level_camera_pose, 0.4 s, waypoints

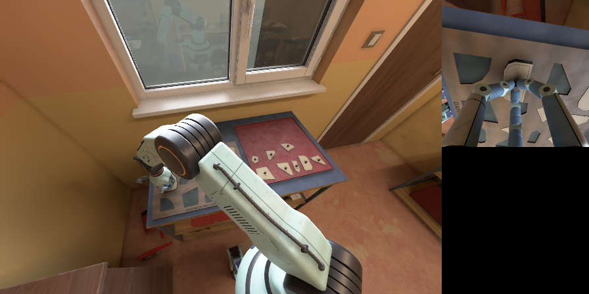R -276 717 315, 2 100 -1, 16 1 99, 6, tips 0 -10 146, 10 6 146, -11 6 146. Base. Head -13 52. Camera 754, 0 78 62, 100 0 0
R431679329502600499516501599006t500500500i500500500m500500500 B500500500 E500500

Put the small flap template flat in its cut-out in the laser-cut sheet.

R431682329501600499516501599000t500512493i484491490m517490489 E500499
